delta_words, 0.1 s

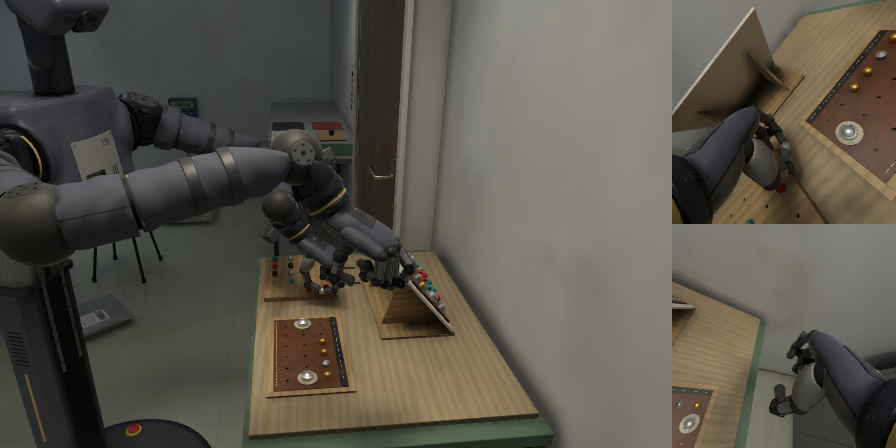R 53 371 639, 0 100 0, 98 0 -20, 28, tips 16 17 107, 16 77 108, 6 43 74, -10 40 66, -21 39 59. L -24 580 981, -1 100 0, -97 -1 23, 2, tips 18 -34 106, 19 -58 108, 7 -45 63, -10 -43 56, -22 -41 51. Base. Camera 625, 0 39 92, 100 -1 0

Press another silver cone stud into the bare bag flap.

R right 0 open 1t500500499i500500500m500500500r500500500l500500499 L right 1 down 2 near 51 ccw 3 close 2t501493496i501509495m500500500r500500500l500500500 B500500500
